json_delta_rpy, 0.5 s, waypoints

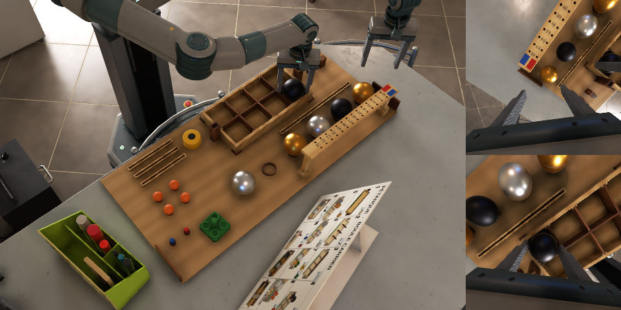R 560 216 962, 1 0 -100, -71 -70 0, 79. L 721 419 1072, 0 0 -100, -72 -70 0, 90. Base. Camera 1197 -598 2181, -40 34 -85, 65 76 0

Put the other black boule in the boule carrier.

{"right": {"position": {"x": 11.1, "y": -27.6, "z": 46.7}, "rotation": {"roll": 0.0, "pitch": 0.5, "yaw": 0.0}}, "left": {"position": {"x": 0.0, "y": -12.2, "z": 7.6}, "rotation": {"roll": 0.1, "pitch": 0.0, "yaw": -0.2}}, "base": {"forward": -0.1, "left": -0.9, "turn_left": 0.0}}
